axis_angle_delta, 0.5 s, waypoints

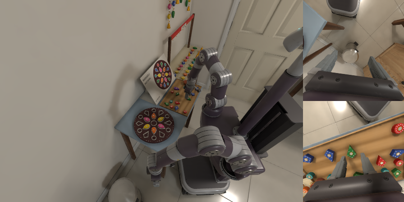R 148 -468 54, 1 0 -100, 63 78 1, 44. L 466 194 134, 0 0 -100, 0 100 0, 94. Base. Camera 455 405 1030, 2 -65 -76, -100 2 -5

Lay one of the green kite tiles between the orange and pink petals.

right position: -0.5 -0.4 -0.4; rotation: -0.60 0.75 -0.28 0.9
left position: 0.0 0.0 0.0; rotation: -0.43 -0.90 0.04 0.1
base: 0.0 0.0 0.0
